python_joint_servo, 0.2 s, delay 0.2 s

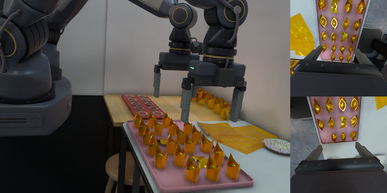R joints 21 31 4 89 -25 56 -94, 486 -378 157, 0 1 -100, 100 0 0, 110. L joints -51 68 -21 60 5 66 128, 487 -164 158, 1 0 -100, -100 0 -1, 110. Torso joints 510. Base. Camera 201 -862 322, 26 94 -24, 97 -25 8
right.servo_j([0.371, 0.544, 0.075, 1.550, -0.444, 0.979, -1.643])
right.gripper.move(0.110)
left.servo_j([-0.889, 1.190, -0.367, 1.050, 0.081, 1.155, 2.237])
left.gripper.move(0.110)
torso.move(0.510)
base.move(0.000, 0.000, 0.000)

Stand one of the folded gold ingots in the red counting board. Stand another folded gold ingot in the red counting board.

right.servo_j([0.380, 0.562, 0.061, 1.593, -0.461, 0.918, -1.622])
right.gripper.move(0.070)
left.servo_j([-0.920, 1.181, -0.348, 1.154, 0.073, 1.069, 2.205])
left.gripper.move(0.070)
